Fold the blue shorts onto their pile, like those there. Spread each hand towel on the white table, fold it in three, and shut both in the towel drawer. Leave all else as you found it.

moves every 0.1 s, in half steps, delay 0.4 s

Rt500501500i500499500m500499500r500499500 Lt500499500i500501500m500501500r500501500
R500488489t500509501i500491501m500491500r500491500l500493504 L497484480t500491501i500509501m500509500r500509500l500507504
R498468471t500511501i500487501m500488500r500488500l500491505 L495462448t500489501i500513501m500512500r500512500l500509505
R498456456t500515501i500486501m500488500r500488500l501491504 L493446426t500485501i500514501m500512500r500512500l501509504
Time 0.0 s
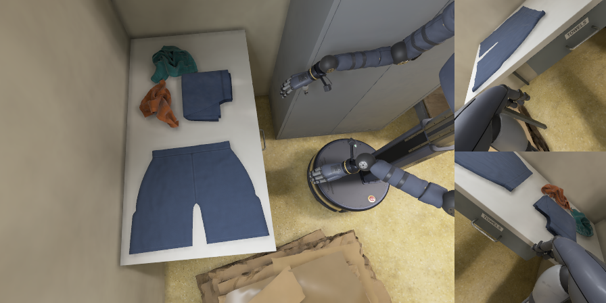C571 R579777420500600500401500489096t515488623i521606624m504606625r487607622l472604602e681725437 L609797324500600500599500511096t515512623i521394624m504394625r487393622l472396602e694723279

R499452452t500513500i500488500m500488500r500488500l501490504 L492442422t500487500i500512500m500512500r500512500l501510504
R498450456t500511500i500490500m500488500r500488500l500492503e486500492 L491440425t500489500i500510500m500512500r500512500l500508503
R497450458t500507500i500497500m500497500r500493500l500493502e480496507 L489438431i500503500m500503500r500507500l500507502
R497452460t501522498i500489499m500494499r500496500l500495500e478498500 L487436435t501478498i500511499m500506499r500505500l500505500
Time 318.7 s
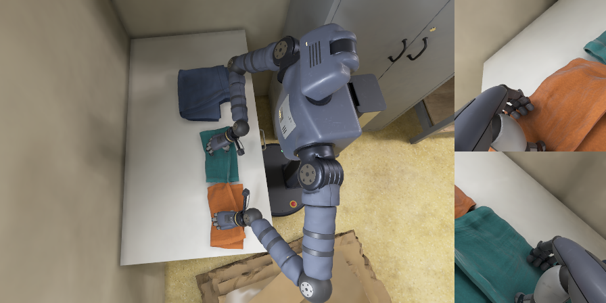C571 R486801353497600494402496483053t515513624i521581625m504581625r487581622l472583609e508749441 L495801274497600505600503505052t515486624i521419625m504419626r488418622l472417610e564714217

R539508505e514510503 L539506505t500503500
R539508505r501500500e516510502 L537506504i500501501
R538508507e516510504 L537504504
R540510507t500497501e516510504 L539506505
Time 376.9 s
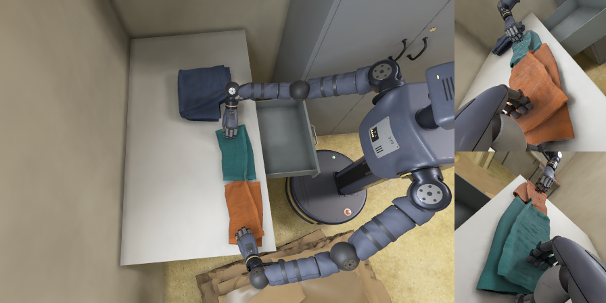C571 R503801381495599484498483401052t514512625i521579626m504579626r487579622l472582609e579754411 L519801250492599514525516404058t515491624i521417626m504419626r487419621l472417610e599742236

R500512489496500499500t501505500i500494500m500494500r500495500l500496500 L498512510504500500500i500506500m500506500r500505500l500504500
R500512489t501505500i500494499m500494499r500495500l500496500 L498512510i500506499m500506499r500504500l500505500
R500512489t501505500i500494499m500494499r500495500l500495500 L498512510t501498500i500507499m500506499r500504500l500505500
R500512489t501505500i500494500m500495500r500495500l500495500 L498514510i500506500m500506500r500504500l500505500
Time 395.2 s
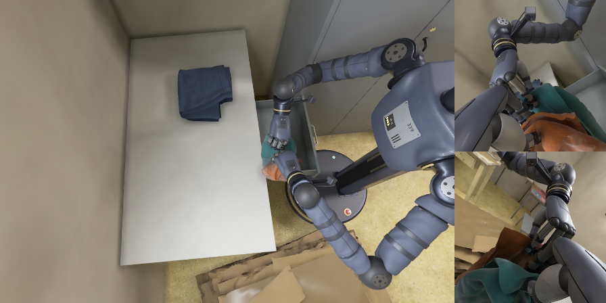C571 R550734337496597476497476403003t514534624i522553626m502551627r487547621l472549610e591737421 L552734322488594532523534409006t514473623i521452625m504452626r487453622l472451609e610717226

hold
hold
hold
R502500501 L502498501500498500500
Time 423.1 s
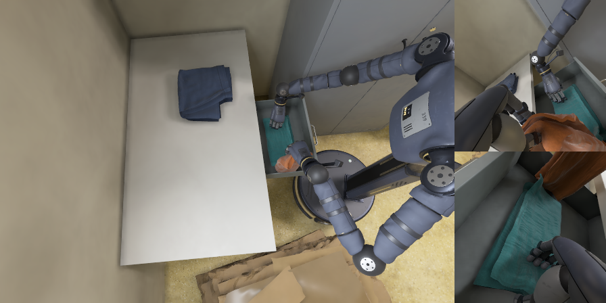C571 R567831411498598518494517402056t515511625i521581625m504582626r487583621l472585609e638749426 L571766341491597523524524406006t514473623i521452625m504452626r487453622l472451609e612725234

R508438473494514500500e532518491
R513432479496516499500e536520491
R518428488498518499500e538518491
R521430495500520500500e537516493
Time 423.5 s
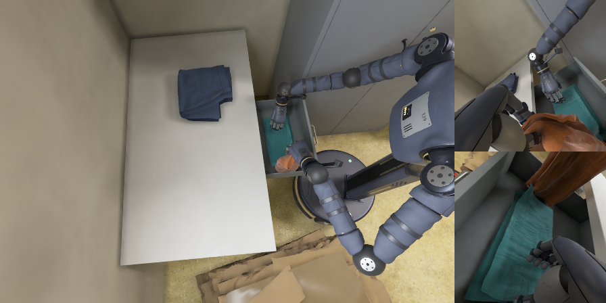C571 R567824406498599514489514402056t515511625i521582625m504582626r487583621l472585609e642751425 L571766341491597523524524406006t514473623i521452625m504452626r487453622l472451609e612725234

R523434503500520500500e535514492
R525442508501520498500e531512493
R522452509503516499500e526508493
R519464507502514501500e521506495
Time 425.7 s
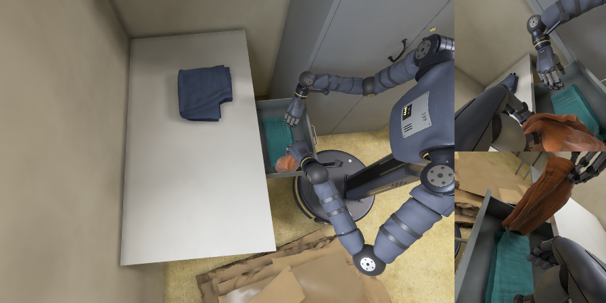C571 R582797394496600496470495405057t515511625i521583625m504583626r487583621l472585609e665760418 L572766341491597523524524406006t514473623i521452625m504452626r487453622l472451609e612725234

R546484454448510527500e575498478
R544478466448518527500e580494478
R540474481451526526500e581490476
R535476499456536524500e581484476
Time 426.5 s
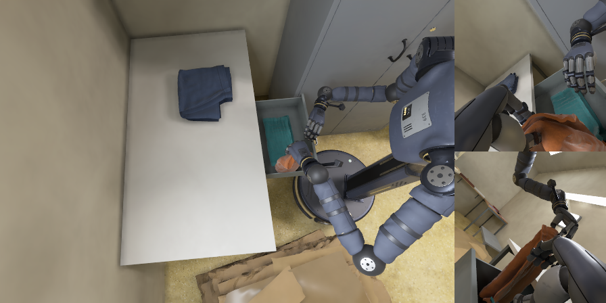C571 R600792370462567436483427434057t515511625i521583625m504583626r487583621l472585609e695761410 L571766341491597523524524406006t514473623i521452625m504452626r487453622l472451609e612725234

R535510559485552500500e562468479
R538516562491550496500e557466482
R540520561494546493500e550468483
R540522557496540490500e543472485
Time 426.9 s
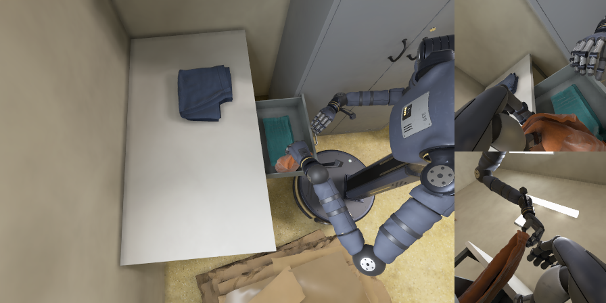C571 R606788377433545441475412460057t515511625i521583625m504583626r487583621l472585609e711756406 L572766341491597523524524406006t514473623i521452625m504452626r487453622l472451609e612725234

R538522550497534490500e535474488
R533520541499528491500e528478489
R527516530499520491500e521482491
R518510520500514494500e513488494
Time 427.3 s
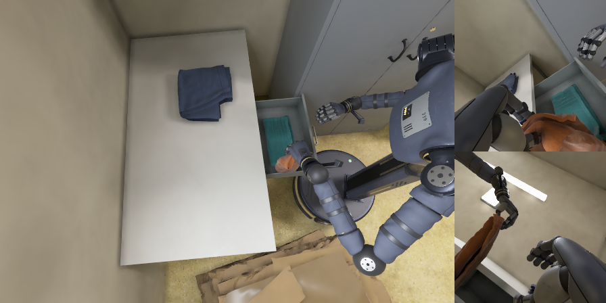C571 R613791391417543466462410480057t515511625i521583625m504583626r487583621l472585609e724749402 L571766341491597523524524406006t514473623i521452625m504452626r487453622l472451609e612725234

R511506511
hold
hold
hold
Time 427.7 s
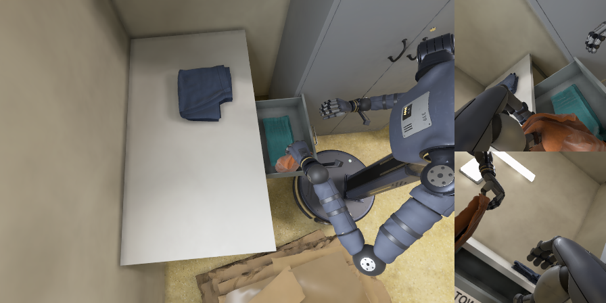C571 R620796401415549483452413490057t515511625i521583625m504583626r487583621l472585609e730744399 L572766341491597523524524406006t514473623i521452625m504452626r487453622l472451609e612725234

hold
R500504500e501506498 Le499502497
R500512500e501514498 L500498500e497508497
R500520500e502522501 Le495514496
R500526500e502526501 Le493518495
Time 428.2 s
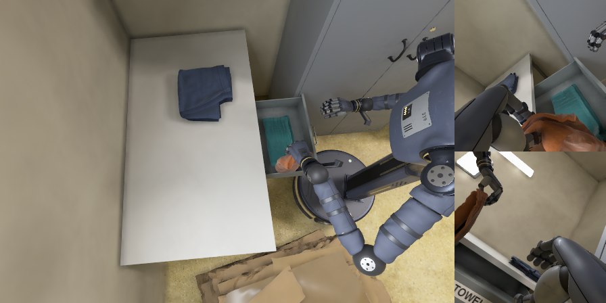C571 R622797402415550486451413491057t515511625i521583625m504583626r487583621l472585609e731743399 L571766341491597523524524406006t514473623i521452625m504452626r487453622l472451609e612725234

R500532500e500532500 Le493520497
R500536500e500536500 Le493524497
R500538500e500538500 Le491526496
R500538500e500540500 L502498501500500500500e490526498
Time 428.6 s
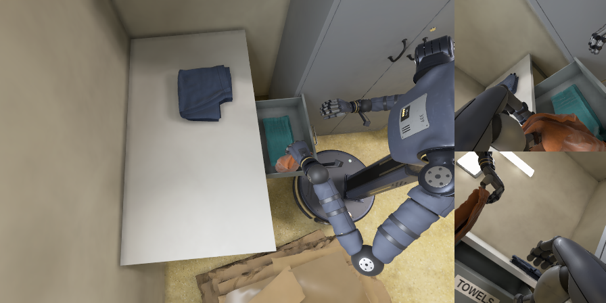C571 R622800402415550486451413491057t515511625i521583625m504583626r487583621l472585609e731746399 L572766341491597523524524406006t514473623i521452625m504452626r487453622l472451609e611726234

R500538500e500540500 Le490526498
R500538500e502538501 Le490526498
R500534500e502536501 L500500500e490524498
R500530500e502530501 Le492520499
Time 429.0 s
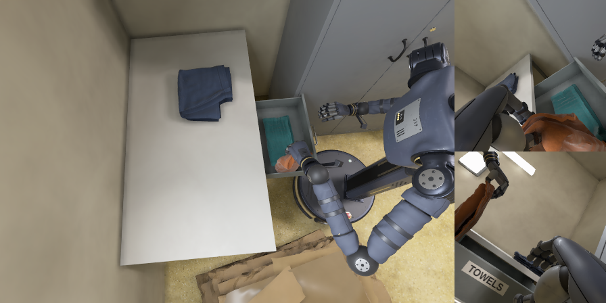C571 R622808402415550486451413491057t515511625i521583625m504583626r487583621l472585609e731753399 L572766341491597523524524406006t514473623i521452625m504452626r487453622l472451609e609731233

R500524500e500524500 Le494516500
R500518500e500516500 L500500500e496512500
R500510500e501510498 Le498508499
Re501504498
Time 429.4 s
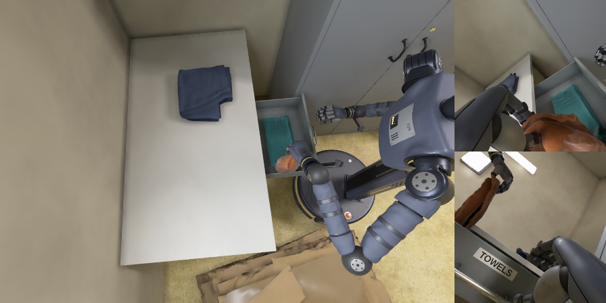C571 R622816402415550486451413491057t515511625i521583625m504583626r487583621l472585609e731761399 L572766341490597523524524406006t514473623i521452625m504452626r487453622l472451609e607737233

hold
hold
hold
L498504521496500499500
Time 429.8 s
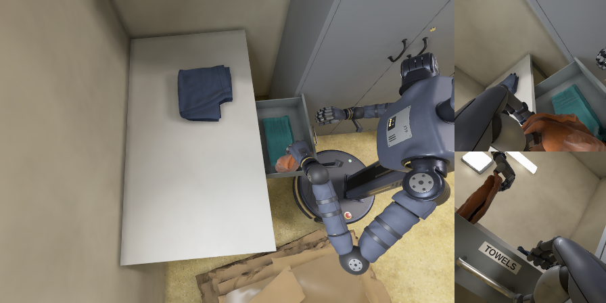C571 R622819402415550486451413491057t515511625i521583625m504583626r487583621l472585609e731765399 L572766341491597523524524406006t514473623i521452625m504452626r487453622l472451609e606740233

L496508543494500500500
L495510556494500500500
L494514554493500497500
L496516548493500497500
L496516543494500500500
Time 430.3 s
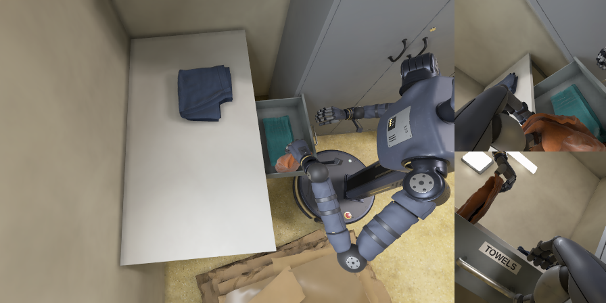C571 R622819402415550486451413491057t515511625i521583625m504583626r487583621l472585609e731766399 L571766344491597521524523406006t514473623i521452625m504452626r487453622l472451609e605741235

L496520542494500500500
L496524542494500498500
L496526542494500498500
L497530540494500500500
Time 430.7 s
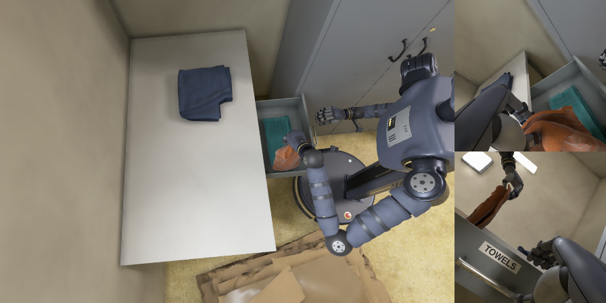C571 R622819402415550486451413491057t515511625i521583625m504583626r487583621l472585609e731766399 L570770355492598516525517405006t514473623i521452625m504452626r487453622l472451609e597745247

L498534538494500500500
L499538536494500500500
L499540534494500498500
L500544532494500498500
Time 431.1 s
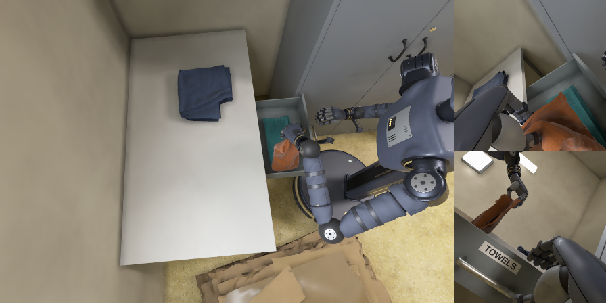C571 R622819402415550486451413491057t515511625i521583625m504583626r487583621l472585609e731766399 L570775364494599512525513404006t514473623i521452625m504452626r487453622l472451609e594749257

L498546532494500500500
L498546527494500500500
L500528517
hold
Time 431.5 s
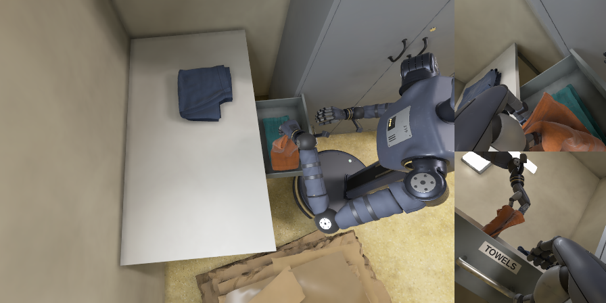C571 R622819402415550486451413491057t515511625i521583625m504583626r487583621l472585609e731766399 L569783371495600507525508403006t514473623i521452625m504452626r487453622l472451609e592752266

hold
hold
hold
hold
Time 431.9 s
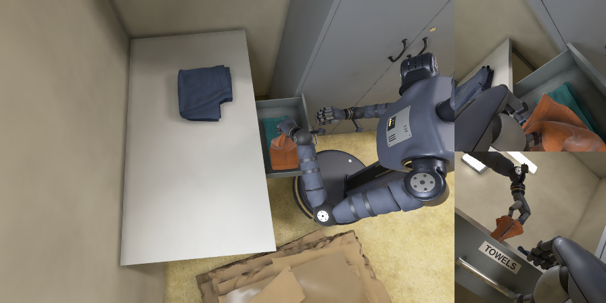C571 R622819402415550486451413491057t515511625i521583625m504583626r487583621l472585609e731766399 L569791376495600504524505403006t514473623i521452625m504452626r487453622l472451609e593755273

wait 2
L497506523496500499500
L495512545493500497500
L495514556490500498500
L496516554492498499500
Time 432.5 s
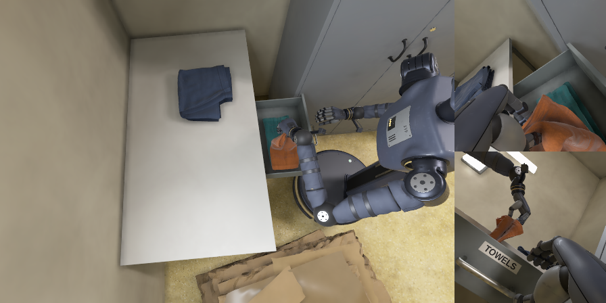C571 R622819402415550486451413491057t515511625i521583625m504583626r487583621l472585609e731766399 L569791376495600504525505403006t514473623i521452625m504452626r487453622l472451609e593755273

L498520549492500499500
L498522544492500499500
L496524543492500499500
L496530542493500497500
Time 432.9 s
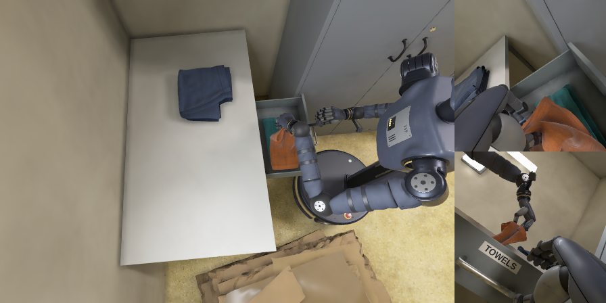C571 R622819402415550486451413491057t515511625i521583625m504583626r487583621l472585609e731766399 L568793385496600499525500403006t514473623i521452625m504453626r487453622l472451609e591755282

L496534537493500497500
L498538533494500500500
L498542532494500500500
L499546530493500497500e504488545
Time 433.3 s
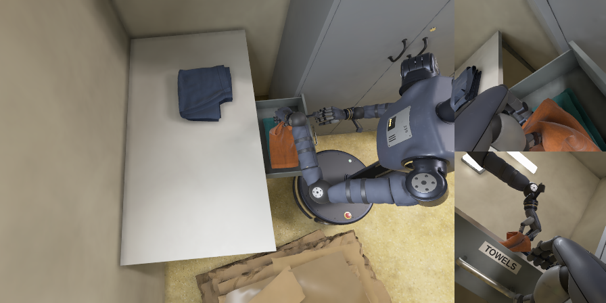C571 R622819402415550486451413491057t515511625i521583625m504583626r487583621l472585609e731766399 L568799394498600493525494403006t514473623i521453625m504453626r487453622l472451609e590754295

L499546530494500498500e498478544
L498544527494498500500e498478544
L499546525494498500500e503482546
L497542523494500500500t506457480e508484546
